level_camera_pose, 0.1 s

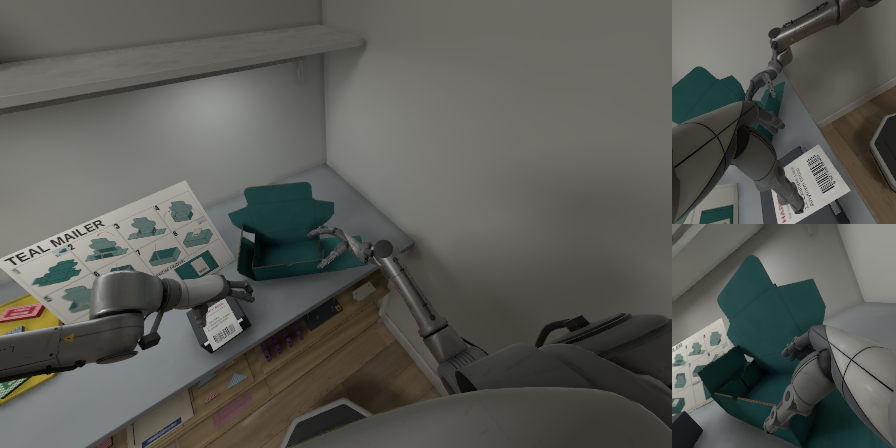R -64 647 480, -92 35 -19, -27 -20 94, 96, tips 9 -7 134, 25 105 136, 9 106 136, -4 112 129. L -275 604 255, 3 100 2, -79 3 -61, 104, tips 9 9 133, 25 -113 134, 7 -113 135, -10 -44 71. Base. Head -19 48. Camera 722, 0 74 67, 100 0 0
R484662370408535481473480594096t500500500i500500500m500500500r500500500 L431651314503600502421503439104t500500500i500500500m500500500r500500500 B500500500 E500500

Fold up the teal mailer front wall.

R484664370408534479473484595093t500505501i500499500m498501499r493490503 L430651317505600503421506439093t501493500i500510501m500507500
